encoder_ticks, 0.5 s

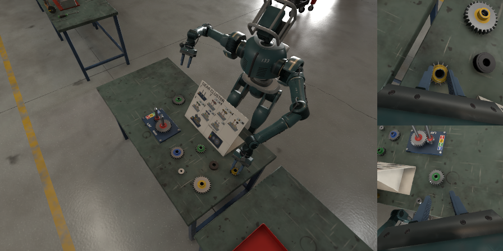R joints 116 108 -94 130 -89 82 12, 344 -417 241, 49 9 -87, 19 -98 0, 45. L joints 93 36 -123 66 -96 37 42, 664 299 30, 50 1 -87, 2 -100 0, 34. Torso joints 331. Base. Camera 1257 483 1213, -44 -42 -80, -68 73 -1
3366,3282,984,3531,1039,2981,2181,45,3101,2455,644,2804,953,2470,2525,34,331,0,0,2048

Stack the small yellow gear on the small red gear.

3366,3283,983,3531,1039,2981,2180,45,3154,2467,646,2834,943,2535,2592,0,331,0,0,2048
